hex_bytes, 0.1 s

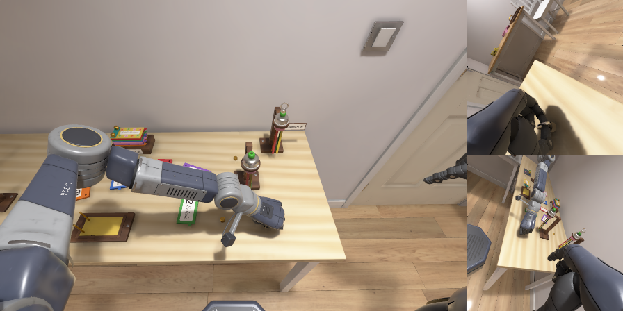R 445 360 218, -1 100 0, -90 -1 43, 72, tips 15 -12 123, 15 106 124, 7 43 74, -10 40 66, -21 39 60. L 104 644 273, 7 97 25, -96 0 27, 0, tips 17 -37 107, 19 -50 107, 7 -45 63, -10 -43 56, -22 -42 51. Base. Head 0 49. Camera 655, 0 76 65, 100 0 0

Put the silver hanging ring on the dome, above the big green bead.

8128B48337BC8BC8BB5FF80083B80E8007BE80E8008008008008008008008008007DB802743800800800FFF800800800800800800800800800800800800800800800800800800800800
